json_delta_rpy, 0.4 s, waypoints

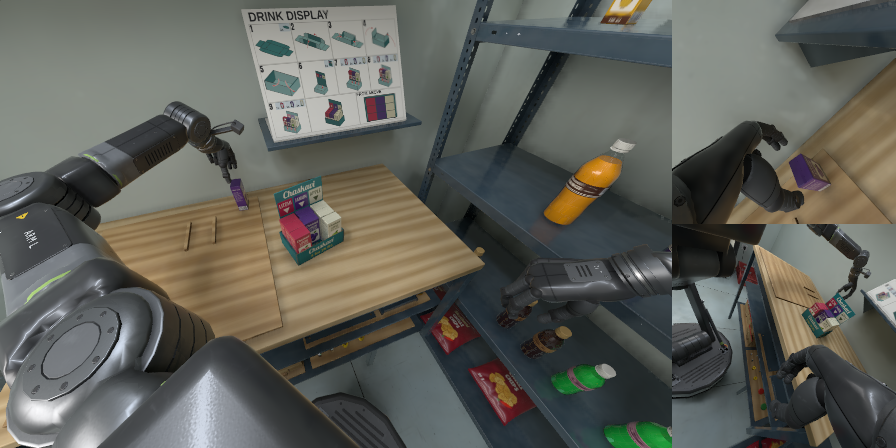R 407 -132 143, 0 -1 -100, -26 97 -1, 31, tips 15 24 124, 24 70 126, 7 70 126, -10 40 66, -22 39 60. L 401 700 156, 0 0 -100, -70 -71 0, 70, tips 15 -4 124, 23 -89 125, 6 -90 125, -10 -41 66, -22 -39 59. Base. Head 35 43. Camera 74 49 543, 58 41 -70, 57 -82 -2

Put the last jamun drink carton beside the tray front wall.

{"right": {"position": {"x": 0.3, "y": -0.3, "z": -0.1}, "rotation": {"roll": 0.1, "pitch": 0.0, "yaw": 0.0}, "thumb": {"thumb_x": -0.1, "thumb_y": -0.1, "thumb_z": 0.0}, "index": {"index_x": 0.0, "index_y": 0.1, "index_z": 0.0}, "middle": {"middle_x": 0.0, "middle_y": 0.1, "middle_z": 0.0}, "ring": {"ring_x": -0.1, "ring_y": 0.0, "ring_z": -0.1}, "little": {"little_x": 0.3, "little_y": 0.1, "little_z": -0.5}}, "left": {"position": {"x": 1.3, "y": -1.9, "z": 0.5}, "rotation": {"roll": -0.2, "pitch": -0.1, "yaw": -0.1}, "thumb": {"thumb_x": 0.0, "thumb_y": -0.1, "thumb_z": 0.0}, "index": {"index_x": 0.0, "index_y": -0.2, "index_z": 0.0}, "middle": {"middle_x": 0.0, "middle_y": -0.2, "middle_z": 0.0}, "ring": {"ring_x": 0.0, "ring_y": 0.0, "ring_z": -0.3}, "little": {"little_x": 0.7, "little_y": 0.2, "little_z": -0.7}}, "base": {"forward": -0.3, "left": 0.2, "turn_left": 0.0}}
